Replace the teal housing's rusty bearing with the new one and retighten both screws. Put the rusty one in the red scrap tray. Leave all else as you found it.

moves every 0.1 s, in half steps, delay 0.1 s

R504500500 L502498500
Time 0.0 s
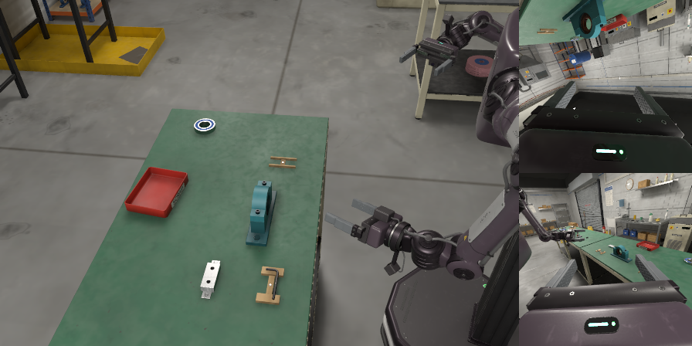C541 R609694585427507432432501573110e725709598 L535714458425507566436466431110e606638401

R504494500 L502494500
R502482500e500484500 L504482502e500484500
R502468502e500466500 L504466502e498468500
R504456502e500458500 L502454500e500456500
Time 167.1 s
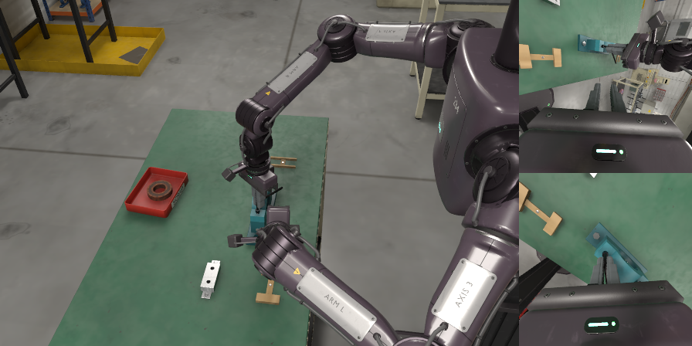C541 R487746496500600500447500585005e542643534 L499715449504558581506419558018e547676338

R506500495500608500500
R503500494500610500500
R501500494500610500500e501518492
R502500496498610500500
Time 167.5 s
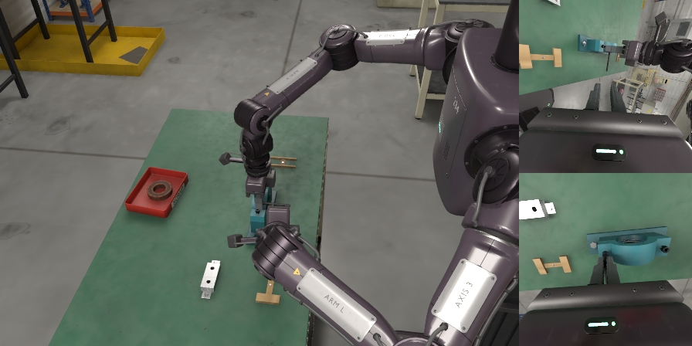C541 R487746495500600501528500596005e543649534 L499715449504558581506419558018e547676338

R500500496498610500500
R500500496500610500500
R498500498500610500500e499518486
R498500498498610500500e495506488
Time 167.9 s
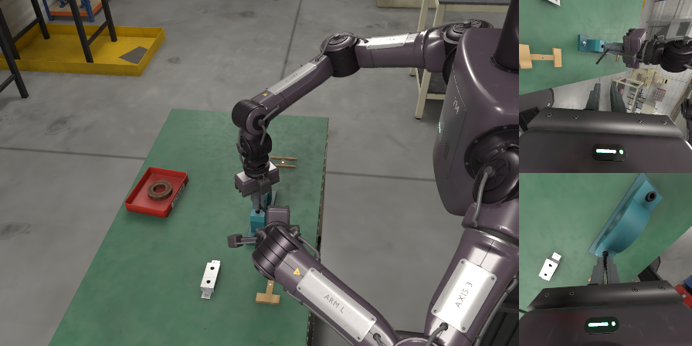C541 R486747494500600501591500542005e544654533 L499715449504558581506419558018e547676338

R498500500500610500500e495502488
R498500500500610500500e495504488
R498500502500610500500e497504490
R498500504500610500500e495500490
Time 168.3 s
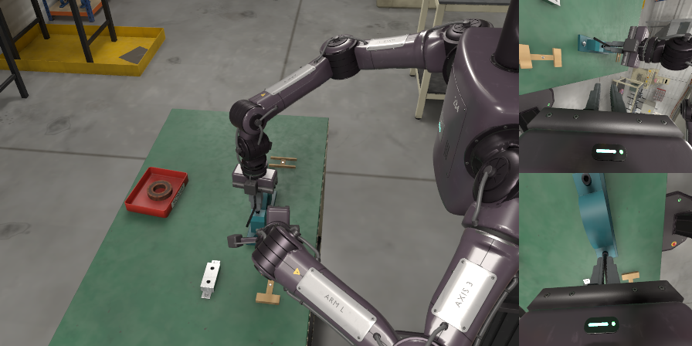C541 R485747494500600500592500460005e544655532 L499715449504558581506419558018e547676338

R498500504498610500500e495500492
R501500506500610502500e495498494
R501500506500610502500
R503500506498610500500e500502498
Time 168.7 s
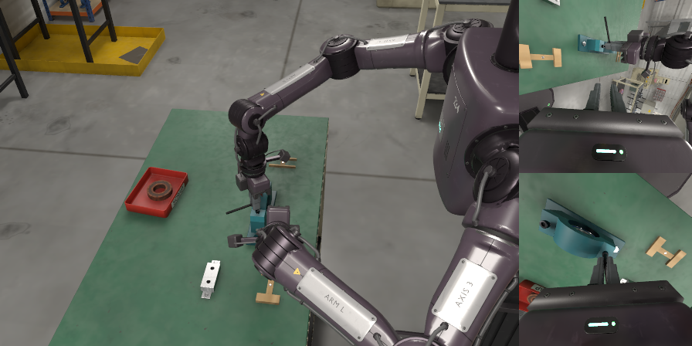C541 R484747495499600501531501405005e544655532 L499715449504558581506419558018e547676338

R503500506498606500500
R505498506500582500500
R504496504500554500500
R504492502500528500500
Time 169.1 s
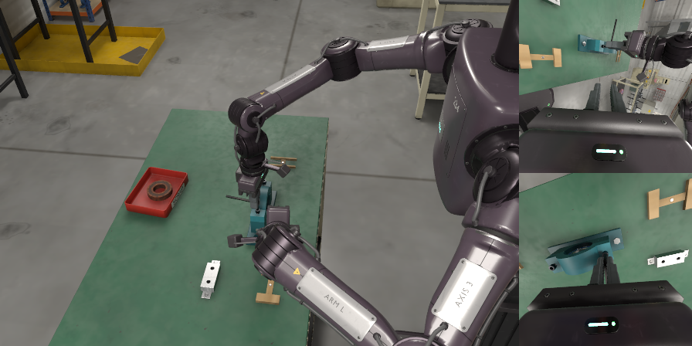C541 R484747496500600500462500407005e545657532 L499715449504558581506419558018e547676338

R502486502
R502486500
R502492500500492500500e491482495
R502496498500452502500e488470497
